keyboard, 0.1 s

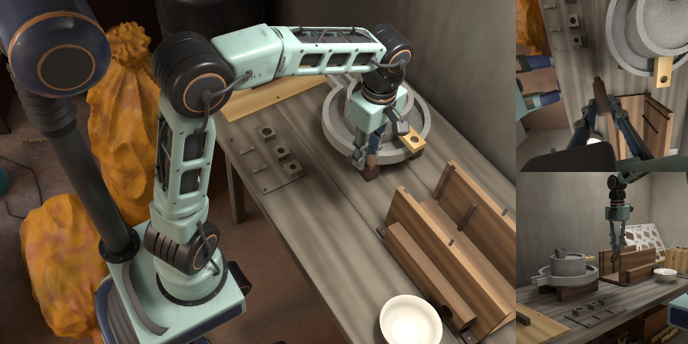R 210 854 658, 2 100 -3, 79 0 61, 26. Base. Camera 1070, -2 81 59, 100 2 0

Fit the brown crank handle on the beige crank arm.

> d8 r10 w7 k3 q2 l2 x26
